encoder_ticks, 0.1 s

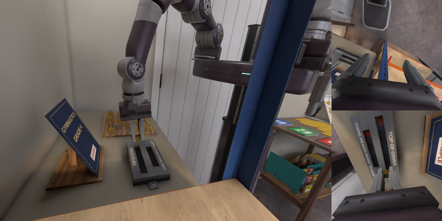R joints -11 64 10 87 7 26 112, 451 -101 918, -12 3 -99, 94 -30 -13, 17. L joints 5 2 24 139 0 14 -5, 269 209 1111, 0 0 -100, 0 100 0, 94. Torso joints 881. Base. Camera 672 307 1166, -60 -74 -30, -79 60 11
1924,2775,2160,3042,2130,2339,3321,17,2108,2074,2327,3634,2046,2203,1990,94,881,0,0,2048

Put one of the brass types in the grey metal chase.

1924,2779,2161,3039,2131,2338,3322,10,2108,2074,2327,3634,2046,2202,1990,94,881,0,0,2048
